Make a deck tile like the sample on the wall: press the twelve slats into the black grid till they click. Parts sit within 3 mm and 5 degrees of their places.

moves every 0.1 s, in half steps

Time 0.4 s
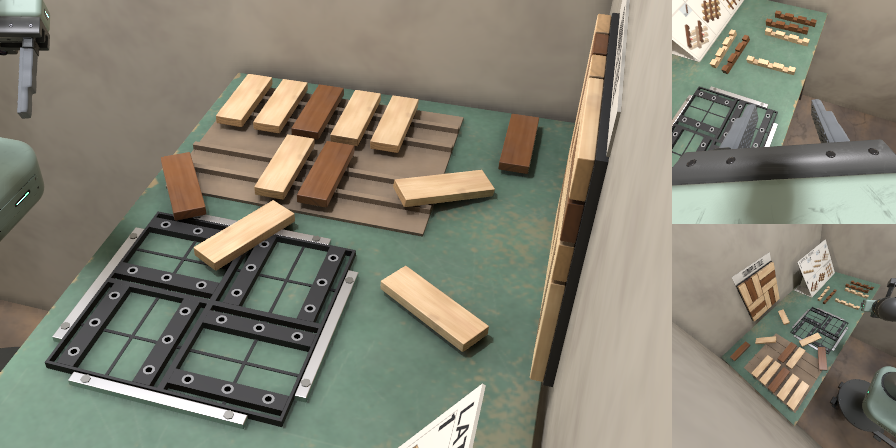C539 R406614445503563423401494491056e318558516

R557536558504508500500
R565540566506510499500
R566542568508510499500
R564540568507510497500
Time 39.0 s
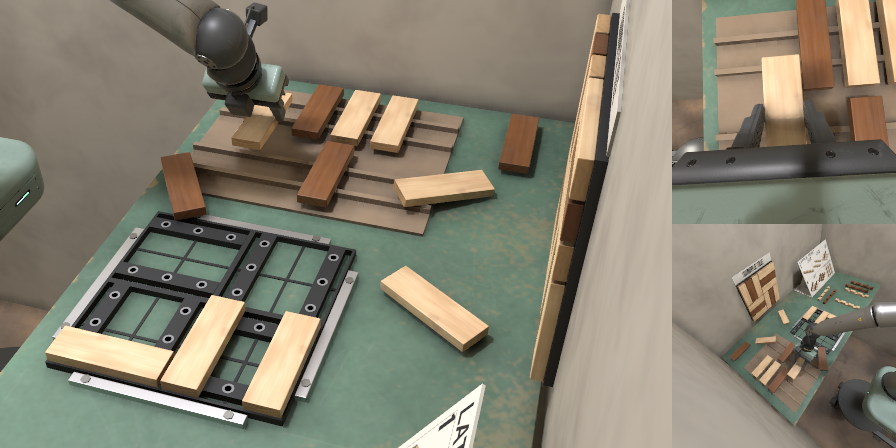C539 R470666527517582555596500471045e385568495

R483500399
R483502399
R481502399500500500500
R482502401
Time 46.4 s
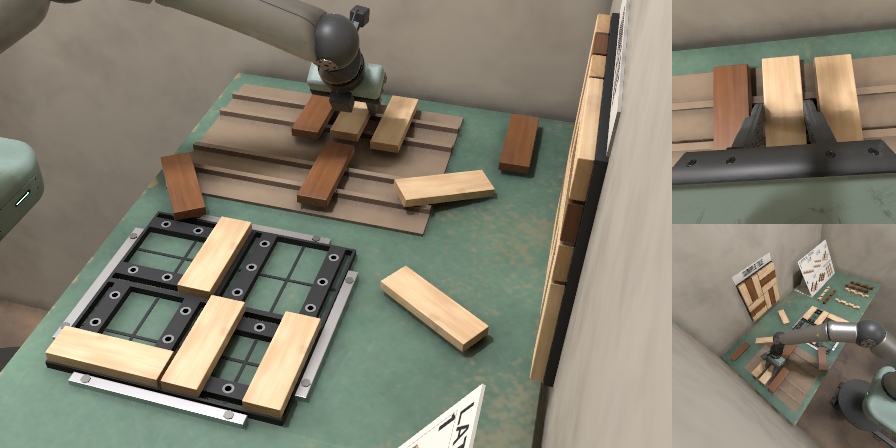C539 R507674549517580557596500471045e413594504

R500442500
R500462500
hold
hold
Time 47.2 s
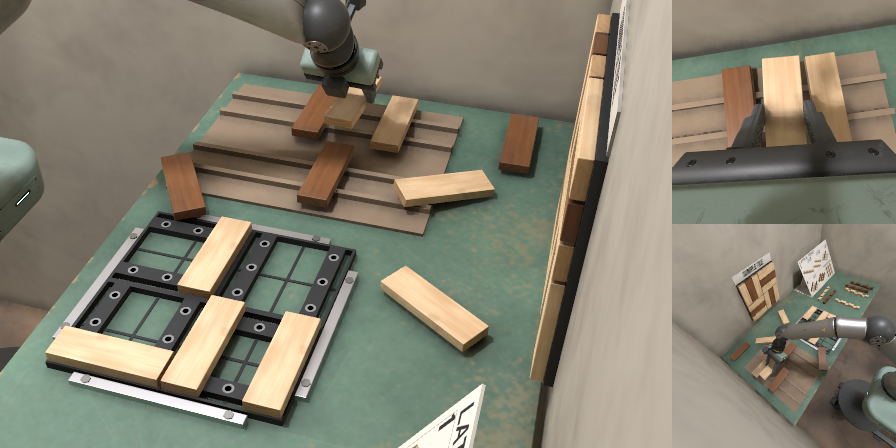C539 R505666542523580555592500462045e407587502

R479500415500536500500
R478500414498536501500
R478500412500536500500
R479500411500536500500
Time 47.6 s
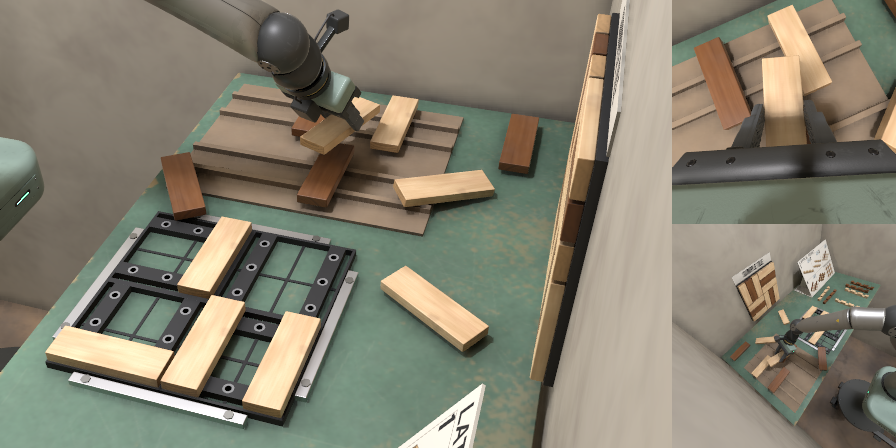C539 R500666523538580547578500438045e398578497

R479500411500536500500
R478500414498536501500
R478500412498538501500
R478500412500538500500
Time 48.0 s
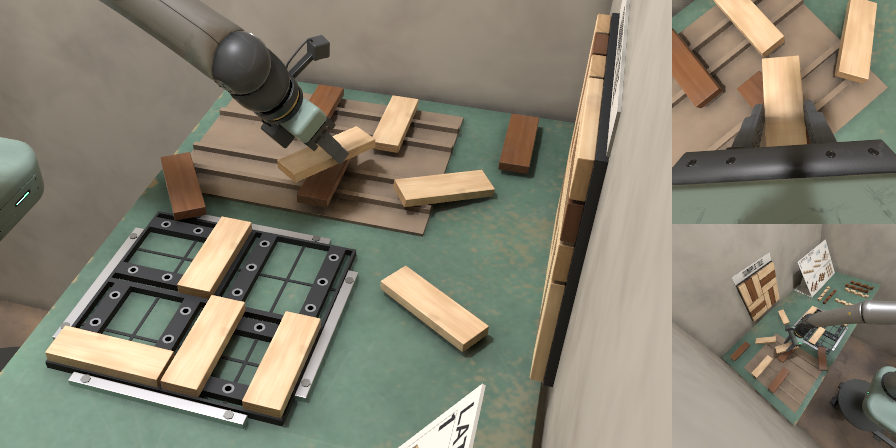C539 R496666503549580534557500418045e390572494

R478502412500536500500
R479500409500536500500
R478500412500536500500
R478500412500538500500
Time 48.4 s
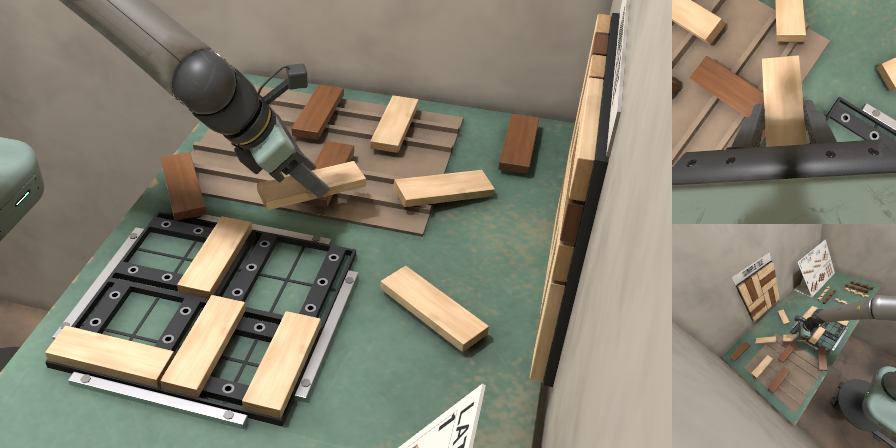C539 R491666483557580520533500405045e385569492

R478502412498538501500
R478500412498536501500
R478500412500536500500
R477502410500538500500
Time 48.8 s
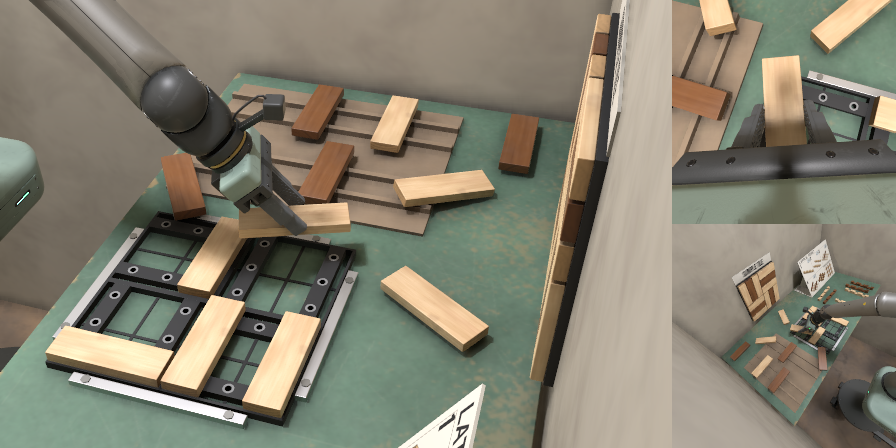C539 R486666463560580503505500400045e382568491

R478502412500538500500
R477506416500534500500
R479516424500532500500
R485528450498524501500
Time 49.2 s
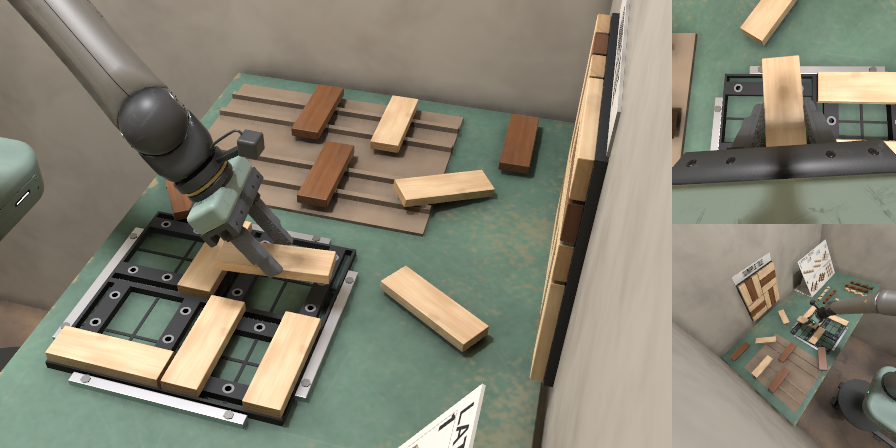C539 R481668445559580487478501402045e384568491

R494532476498514501500
R498522494500506500500
R500508500500502500500
R500500500
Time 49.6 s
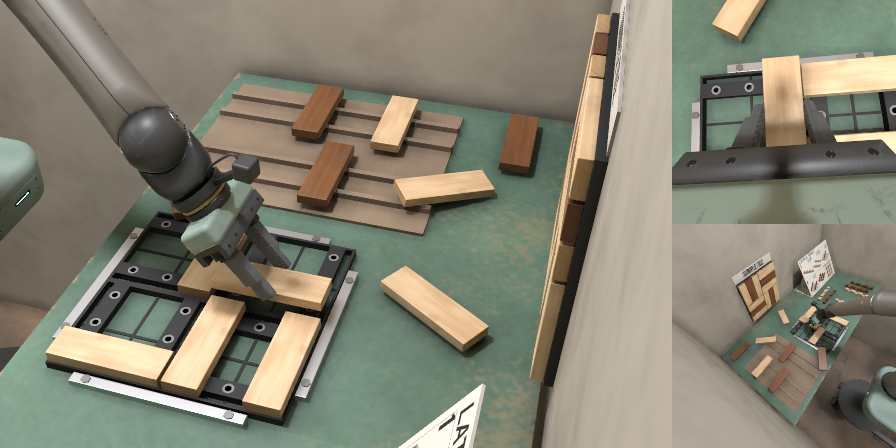C539 R480673442557580483471500404045e386570490

R500500500500500500500
hold
R501506502e497500488
R501514502e499502483
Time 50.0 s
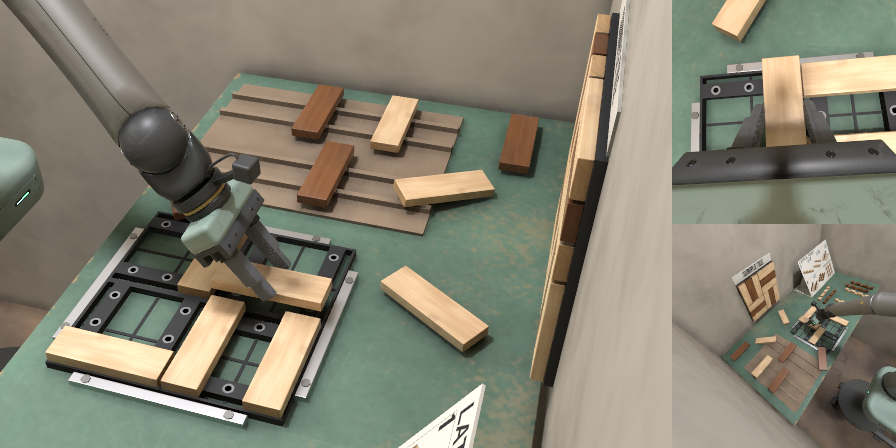C539 R480674442557580483471500404045e386570489

R500516500e503504486
R501516502e503504488
R500516500e503506488
R500516500e503506486
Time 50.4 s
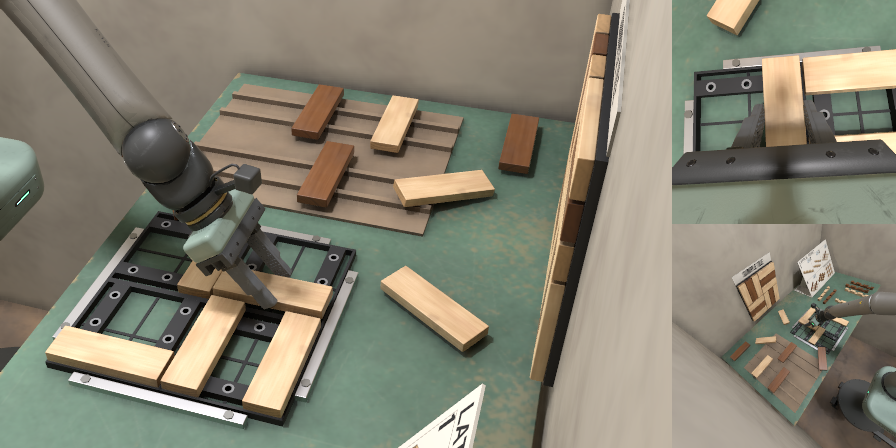C539 R480677442557580483471500404045e386571486

R498516501e503506486
R500516500e503504486
Re504504490
hold
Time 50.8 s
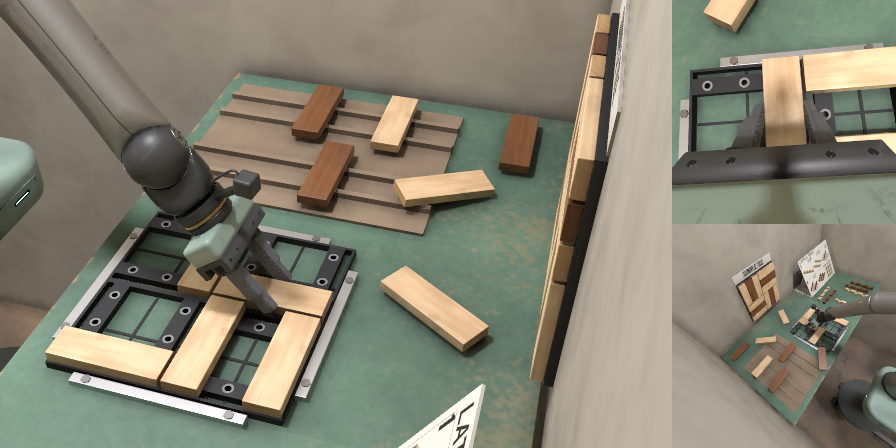C539 R480679442558580482471500404045e386571483

hold
R500508500
R500504500501500502514
R500502500501500502512
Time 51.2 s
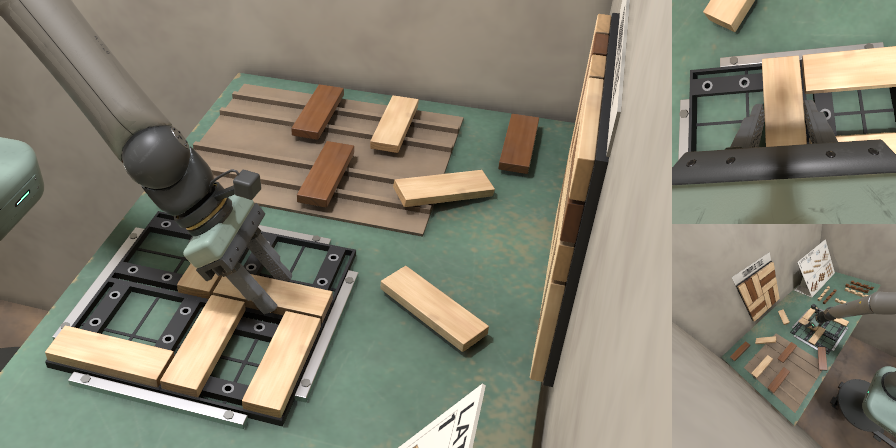C539 R480679442558580483471500404059e386571484

hold
hold
R498494501500500500505
R497470503500494500500
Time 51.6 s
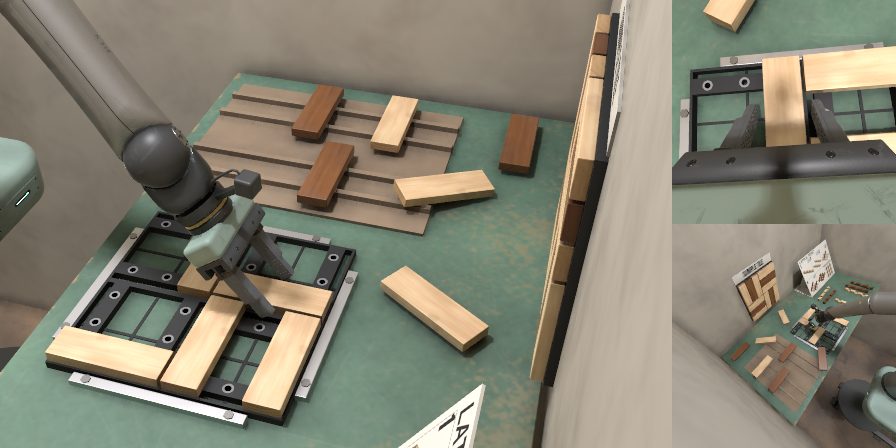C539 R480678442557580483472500404062e387571485

R496446510500488500500
R505438528500478500500
R517444549500468500500
R527464564500464500500
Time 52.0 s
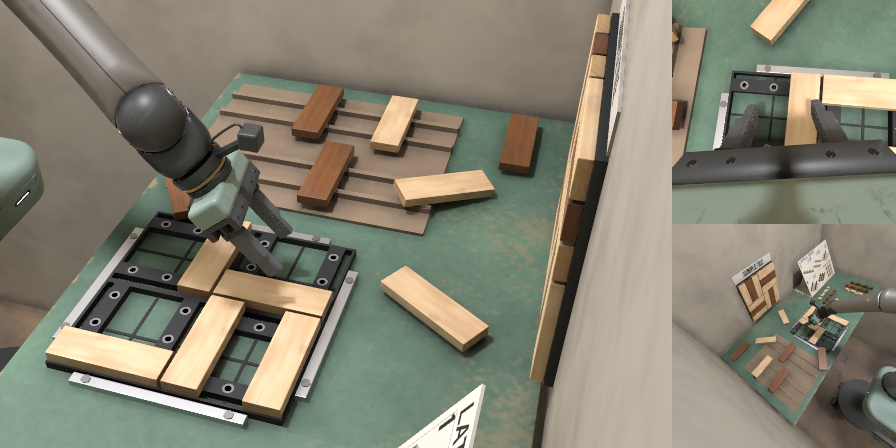C539 R482665450560580494491500400062e381567489

R534482575500464500500
R537492578502462499500
R538494579502462499500
R537494578500464500500
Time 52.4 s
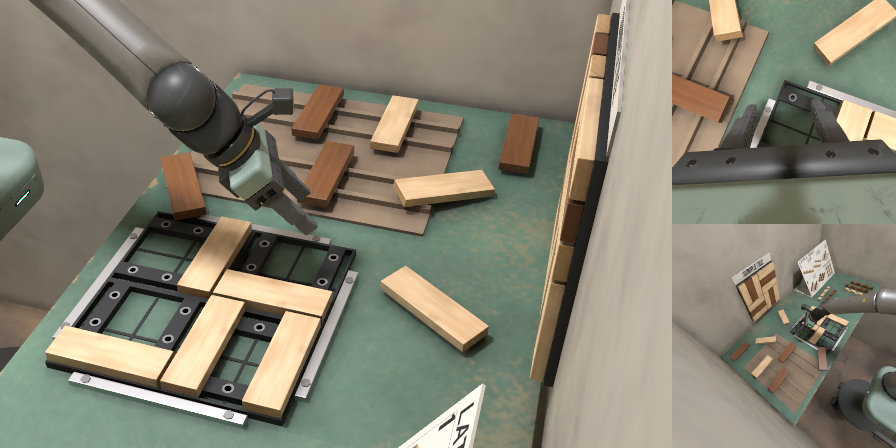C539 R490663467559580512519500402062e383568489

R536492580499464498500
R536492578501464497500
R537494578502462499500
R537494578500462500500
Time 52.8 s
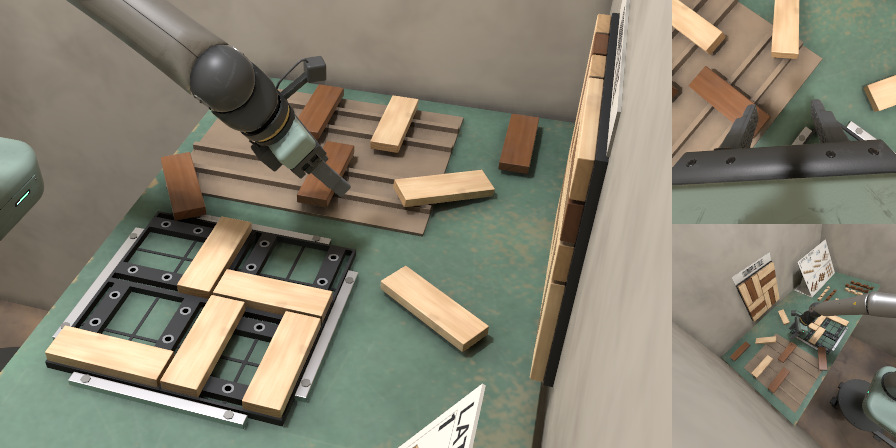C539 R498662485554580528546500411062e389572489

R536494578500464500500
R535494576502464499500
R537494578502462499500
R537494578500464500500
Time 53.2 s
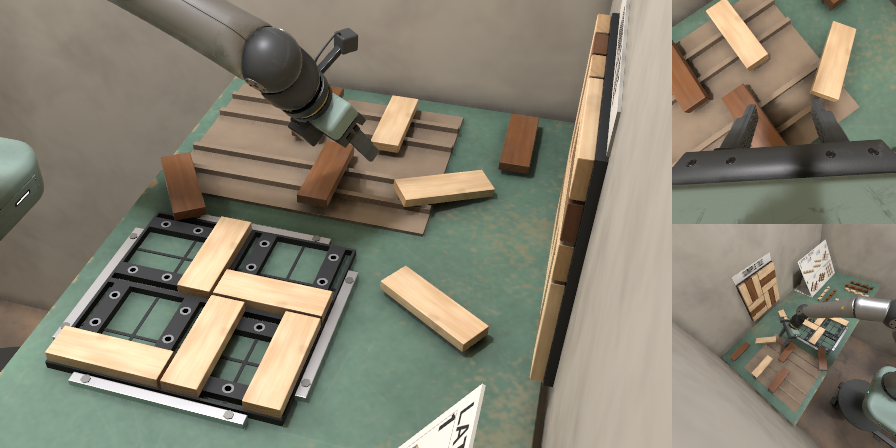C539 R506660502544579542569500428062e397578491

R536494578500464500500
R536494578502464499500
R535498576502464499500
R533506577501464497500
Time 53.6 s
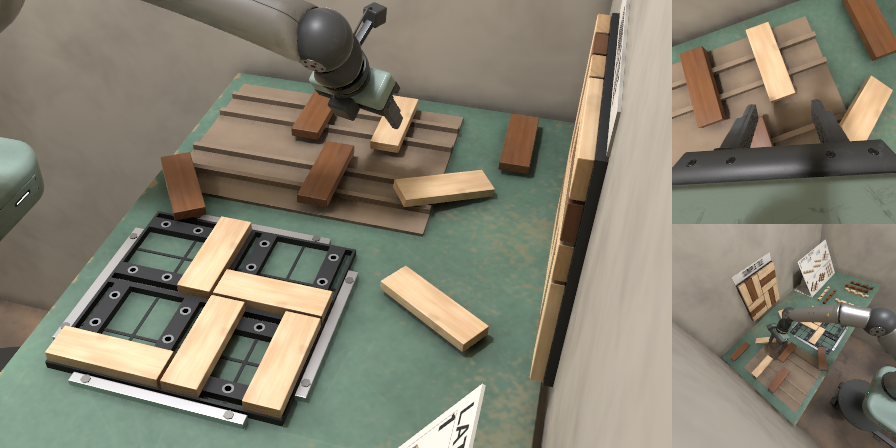C539 R514660519531579553586500450062e408587494

R532516575501464497500
R527522564500468500500
R520524552500474500500
R509516531502484499500e525538518
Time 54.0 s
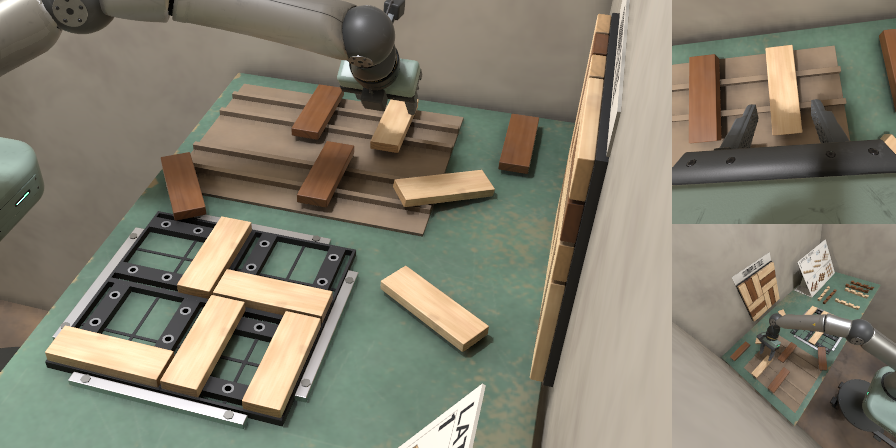C539 R519664532518579558595500470062e418602498

hold
R500500500
hold
R502504504
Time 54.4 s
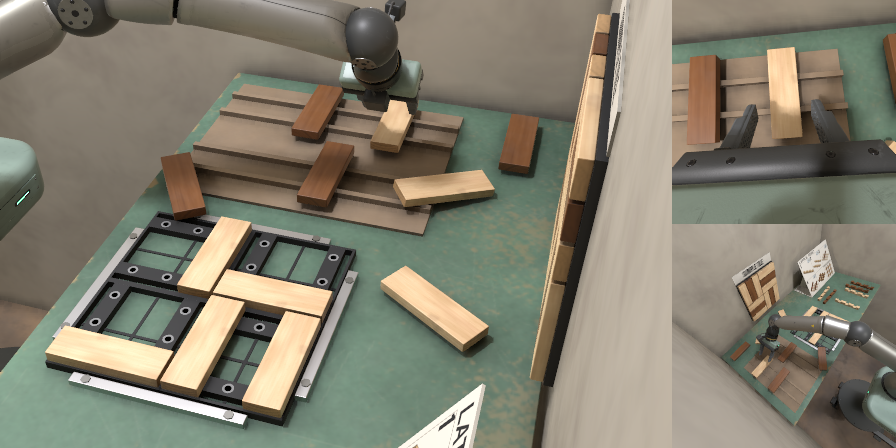C539 R519665533518579559596500471062e419604499

R506520519
R512540538
R514546542
R512542534
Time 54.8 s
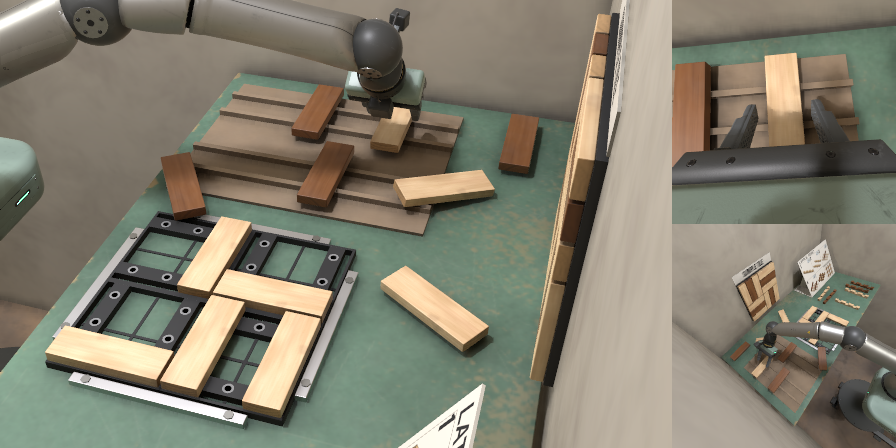C539 R522673540518579559596500471062e422608503

R508532525
R505524517
R502512510
R502508506
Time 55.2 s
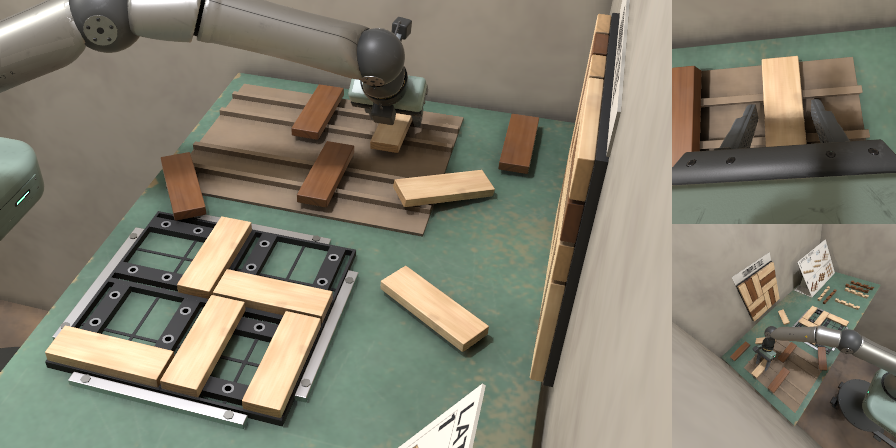C539 R523677544518579559596500471062e424612505

hold
hold
R499498498500500500460
R499498498500500500460
